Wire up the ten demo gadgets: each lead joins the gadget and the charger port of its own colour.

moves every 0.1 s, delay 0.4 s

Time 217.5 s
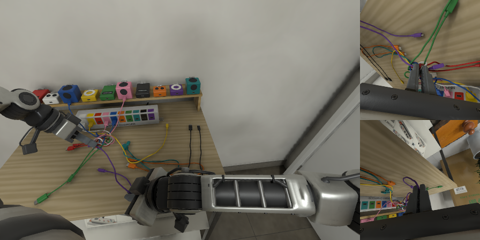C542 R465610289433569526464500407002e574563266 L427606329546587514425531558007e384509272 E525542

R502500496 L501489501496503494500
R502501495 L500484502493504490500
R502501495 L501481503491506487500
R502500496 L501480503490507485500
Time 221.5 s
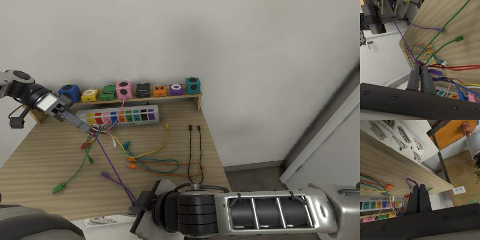C542 R470610281433569527463501407002e579565263 L429589330575563480456571555006e383522277 E525542

R501501498 L498500501504500504500
L498501502506500507500
L498502502509500510500
R501501499 L498502502512500513500
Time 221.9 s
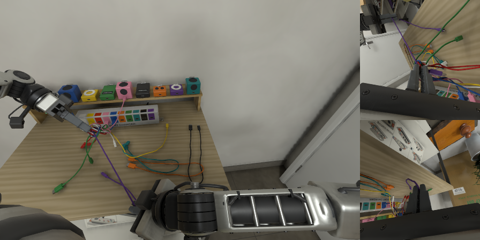C542 R470610281433570526464500407002e579564263 L429590330575563481455571555006e383522277 E525542

L497501502513500514500
L497501502513500513500
L497501503513500513500
L497501503513501514500
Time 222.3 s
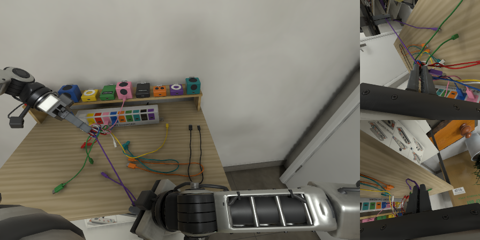C542 R470610281433570526464500407002e579564263 L429590330568572486449560562007e383517273 E525542

L497501503513501514500
L496501503513500514500
L496500504514500514500
L496500504513500514500
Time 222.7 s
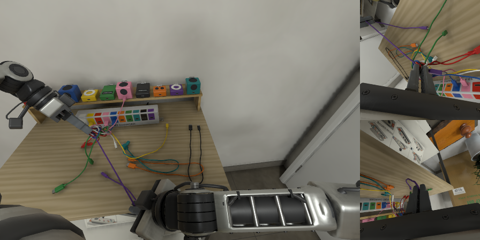C542 R470610281433570526464500407002e579564263 L429591330553585499441538571007e383509269 E525542

L497500504512501512500
L497500504511501510500e513477503
L497499504509500508500e513479504
L497499503506500506500
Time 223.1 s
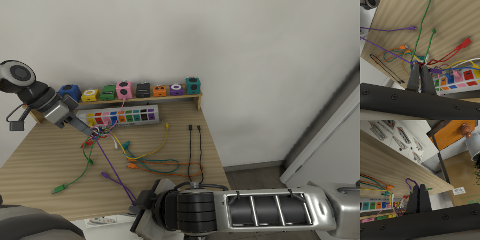C542 R470610282433569526464500407002e579564263 L429592330536592513437514576007e386501267 E525542

L497498504504500503500
L497498504
hold
hold
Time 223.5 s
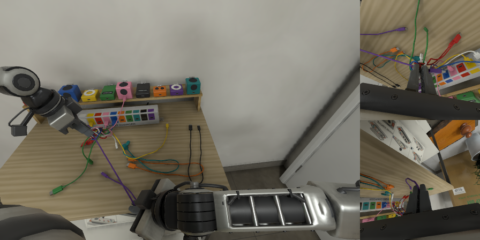C542 R470610282433569526464501407002e579564263 L428593330525594523437498578007e390495269 E525542

hold
hold
hold
hold
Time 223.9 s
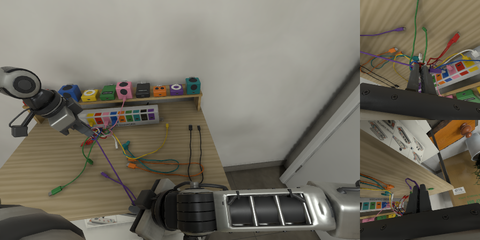C542 R470610282433569526464500407002e579564263 L428593330524594524438496578007e390494269 E525542

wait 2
R502501496
R504501495
R505501493499500499500
R505500494
R505501493
R505501493
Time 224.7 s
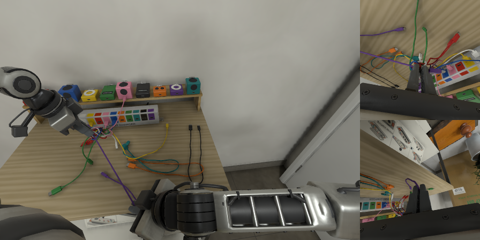C542 R471610281433570526464500407002e579565263 L428593331524594524437496578007e390494269 E525542

R500500500500500500500 L500500500500500500500
hold
R499500500
hold
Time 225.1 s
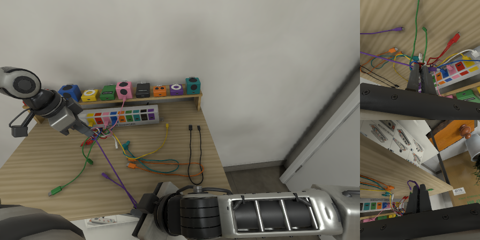C542 R472610279433570526464500407002e580565262 L429593330524594523438497578007e390494269 E525542

hold
hold
R500501499499499500500
R502501497
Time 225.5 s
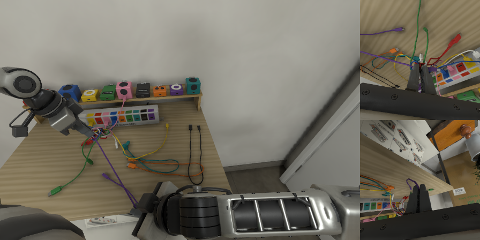C542 R471610280433570526464501407002e580565263 L429593330524594523438498578007e390495269 E525542

R503501496
R504502494
R505502493499499499500
R505502493
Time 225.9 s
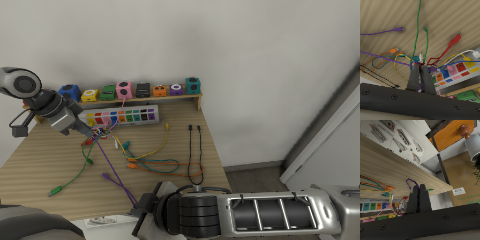C542 R472610280433570526464500407002e580565263 L429593330524594523438498578007e390495269 E525542

R506503493
R506503492
R499500501500500500500 L500499500500500500500
L499499501
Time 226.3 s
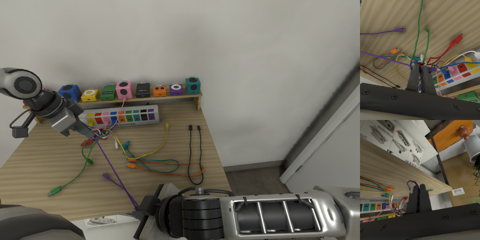C542 R473610278433570525465500406002e581565262 L429593329525594522438499578007e390495269 E525542

R499499500
hold
hold
hold
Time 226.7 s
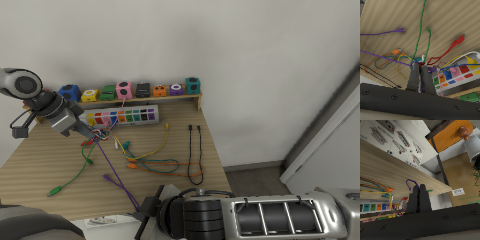C542 R473611279434570525465500406002e581565262 L430594329526595520438500578007e389496269 E525542

R500501503 L499504501502498500500
R501501506 L500508501503496500500
R501500508 L500513500503493499500
R500499508 L501516499504491498500
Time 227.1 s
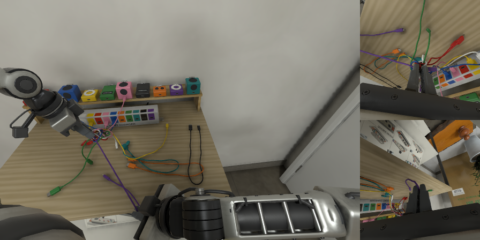C542 R473610278433570525465500407002e581565262 L430594329526595520438500578007e389496269 E525542

R499499507 L501515499504490498500
R500499506 L500512499503490499500e516489519
R500499506 L501510499503491498500e512493516
R500500506 L502511496503491497500e491513498
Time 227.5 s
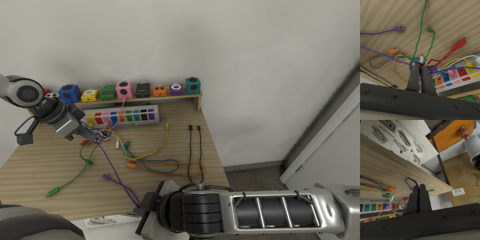C542 R473611281434570525465500406002e581564263 L430599329525593527431498572007e391495272 E525542

R500500506 L501513496503489497500
R499500505500500501500 L501514499504487497500
L502515499504487497500
L503516498504487497500
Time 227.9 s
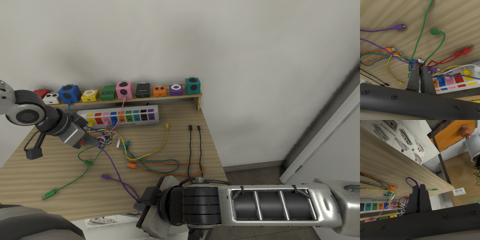C542 R473611284433570525465500406002e580563263 L430604328523591534422497562006e393494277 E525542

L503517497504488497500
R500500500 L502516497503491498500
L502514496502495499500
L502512496
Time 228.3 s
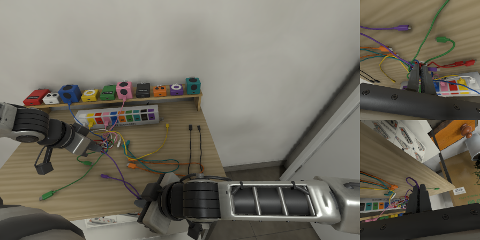C542 R473610285433570525465500406002e581562264 L431610327521588543411498546006e383511269 E525542

L502508497
L501505498
hold
hold
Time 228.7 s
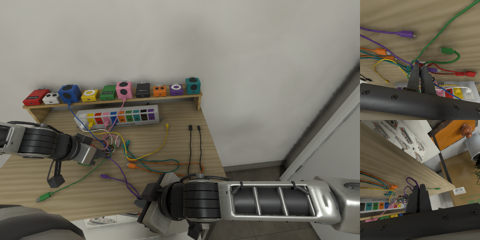C542 R473610285433570525465500406002e581562264 L432617325519586548408499538006e381518269 E525542

hold
hold
hold
hold
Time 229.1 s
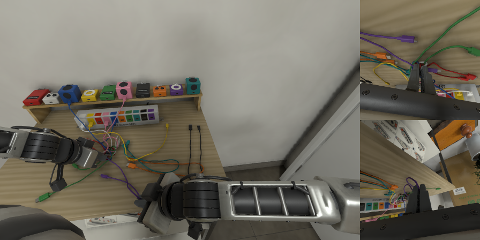C542 R473611285433570525465500406002e581562264 L433618325519586548408499538006e381519270 E525542

hold
hold
hold
hold
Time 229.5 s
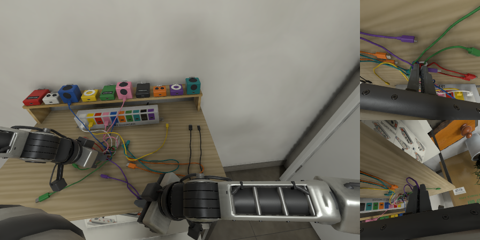C542 R473611285433570525465500406002e581562264 L433618325519586548408499538006e381519270 E525542

L500500500500500500513
hold
hold
hold
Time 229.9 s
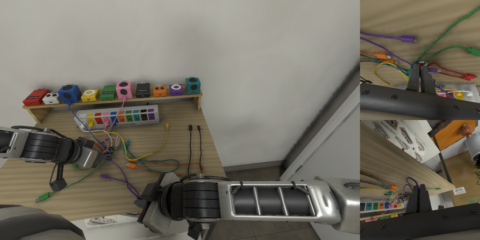C542 R473611285433570525465500406002e581562264 L433618325519586548408499538006e381519270 E525542

L499499501
L499496501
L498494501499503501500
L497492500497509503500
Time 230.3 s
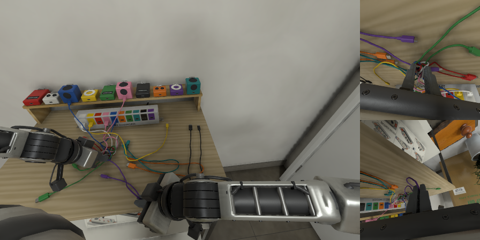C542 R473611285433570525465500406002e581562264 L433618325519586548408499538019e381519270 E525542

L496491500495515505500
L496492500493519505500
L496492501492520505500
L496493501493519506500e520471521
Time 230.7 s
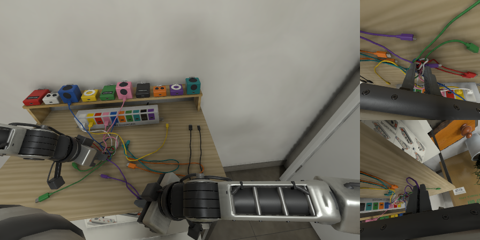C542 R473611285433570525465500406002e581562264 L432616325520587545410498544019e381516270 E525542

L497493501494518506500e515481514
L496493500495516504500e505493503
L496494500495513503500e498499497
L498496499496509502500
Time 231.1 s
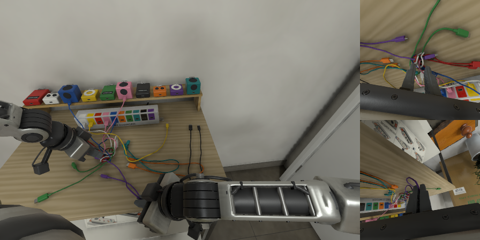C542 R473611285433570525465500406002e581562264 L430612325522593529426497567019e388504277 E525542

L499497499498506501500
hold
hold
hold
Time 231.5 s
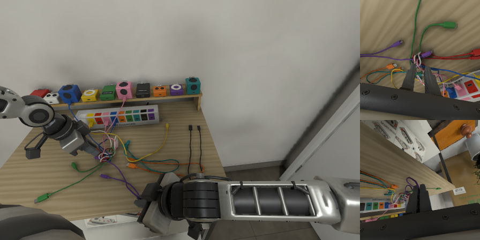C542 R473610285433570525465500406002e581562264 L428610325522596518440499580019e389502277 E525542

hold
hold
hold
hold
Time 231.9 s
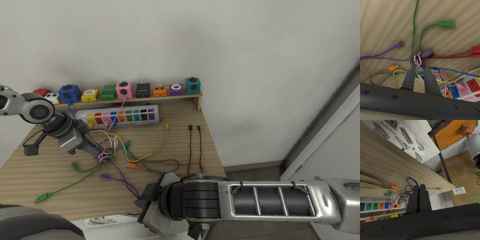C542 R473611285433570525465500406002e581562264 L428609325522596517442499582019e389502277 E525542

hold
hold
hold
hold
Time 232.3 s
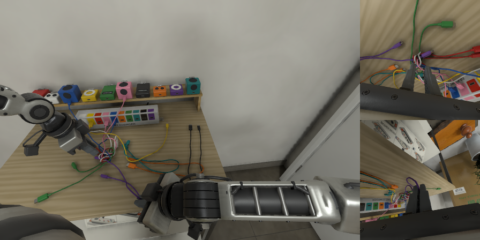C542 R473611285433570525465500406002e581562264 L428609325522596517442499582019e389502277 E525542

hold
hold
L497501501500503500500
L494502503500508500500
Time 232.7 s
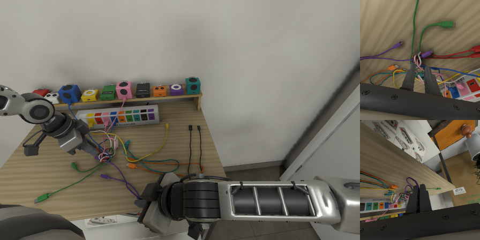C542 R473611285433570525465500406002e581562264 L428609325522596517442499582019e389502277 E525542

L491503504500514500500
L490505504499520499500
L490505504499524498500
L491505503500527498500
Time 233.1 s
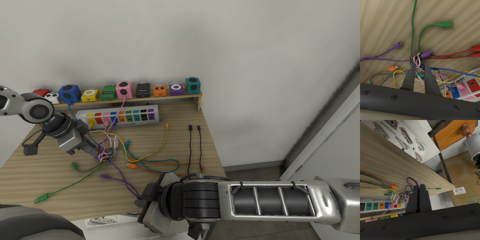C542 R473611285433570525465500406002e581562264 L427610326523596516447498585019e388504276 E525542

L492505503500528498500
L493505503500528498500
L494505502500528499500
L494506501500527499500
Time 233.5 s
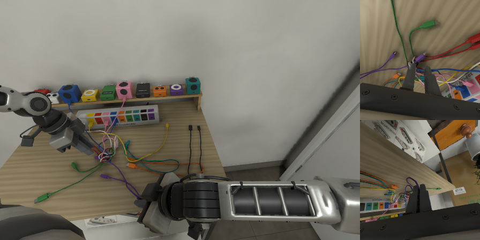C542 R473611285433570525465500406002e581562264 L423612328529595507478500597019e384511275 E525542

L496507501500522499500
L498507501500516499500
L499506501500509499500
L500505500500503500500
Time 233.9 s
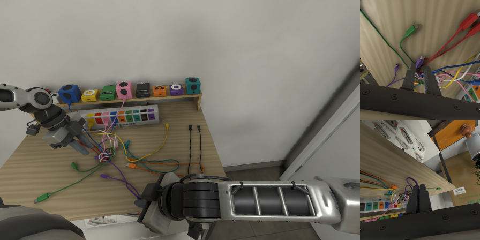C542 R473611285433570525465500406002e581562264 L420614328531595493519501598019e383519277 E525542

hold
hold
hold
L500501501497500500504
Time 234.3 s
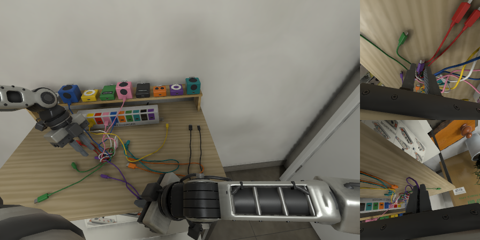C542 R473611285433570525465500406002e581562264 L419617329531594488534500594019e384524279 E525542

L501503501494500500500
L502505502489499499500
L502506503485499499500
L502506502483499500500
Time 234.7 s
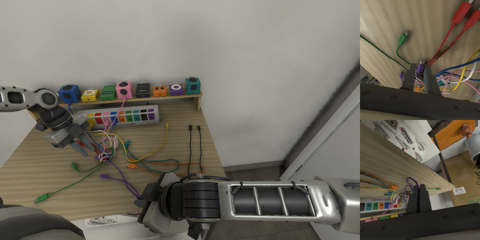C542 R473611285433570525465500406002e581562264 L419617329531594487534502594020e384525279 E525542

L503506500484499500500
L503506500487499500500
L503507499490500500500
L503507498494500500500
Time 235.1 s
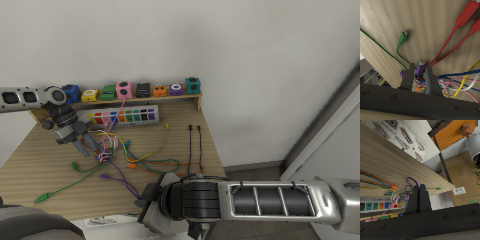C542 R473611285433570525465500406002e581562264 L420619330532589469533521592023e386537285 E525542

L503507498
L502505498
hold
L501502499
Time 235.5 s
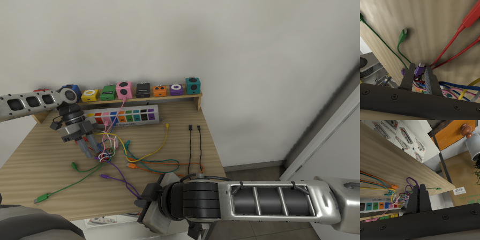C542 R473611285433570525465500406002e581562264 L421622329533583455532535588023e390547289 E525542

hold
hold
hold
hold
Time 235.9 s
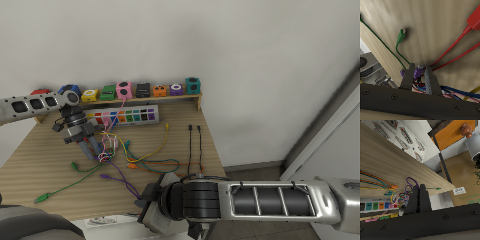C542 R473611285433570525465500406002e581562264 L422623329533583456532534588023e391547289 E525542

hold
hold
hold
hold
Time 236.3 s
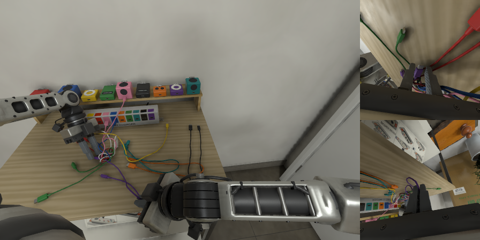C542 R473611285433570525465500406002e581562264 L422623329533583456532534588023e391547289 E525542

hold
hold
hold
L500501499502501501500
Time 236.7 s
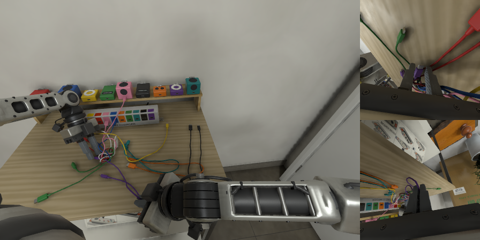C542 R473611285433570525465500406002e581562264 L422623329533583456532534588023e391547289 E525542

L501502499505502503500
L501502499509503506500
L500501499511503508500
L500501499512503508500
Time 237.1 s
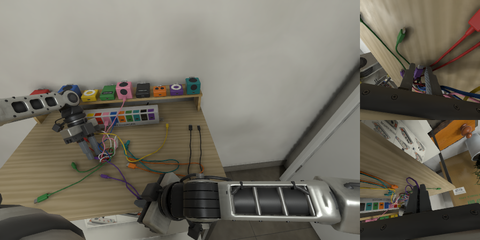C542 R473611285433570525465500406002e581562264 L422623329532584457532534589023e390547289 E525542

L500501500512503508500
L500501500512504508500
L500501500512504508500
L500501500512503508500
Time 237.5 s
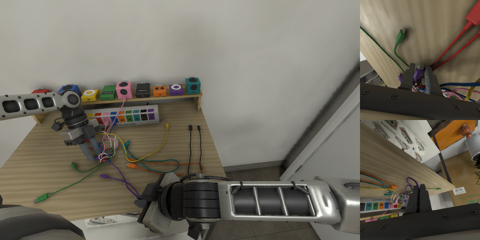C542 R473611285433570525465500406002e581562264 L422624328521593469533523591023e387540286 E525542

L500501500511503508500
L500502501508502505500
L500502501504501502500
L500502500501501501500
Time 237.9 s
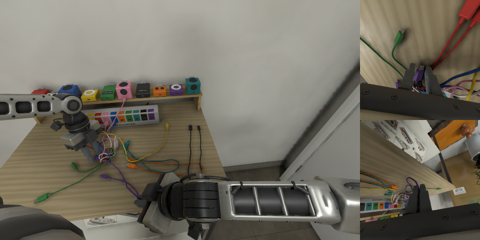C542 R473611285433570525465500406002e581562264 L422624328508599485536511593023e385534283 E525542

L500502500
L500502499500500500500
hold
L500500500
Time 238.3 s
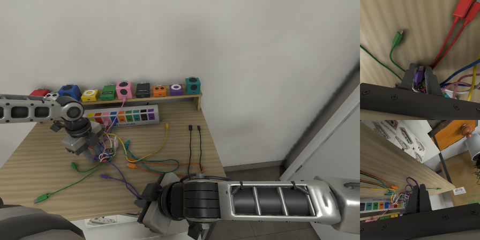C542 R473611285433570525465500406002e581562264 L422625329502600493538506592023e385533283 E525542

hold
hold
hold
hold
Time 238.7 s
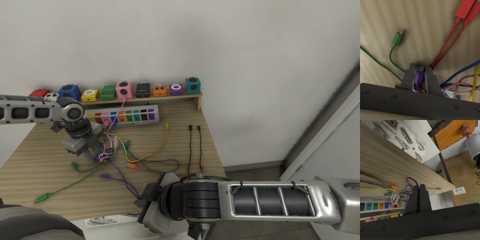C542 R473611285433570525465500406002e581562264 L422625329502600493538506593023e385533283 E525542

L500500500500500500477
hold
hold
hold
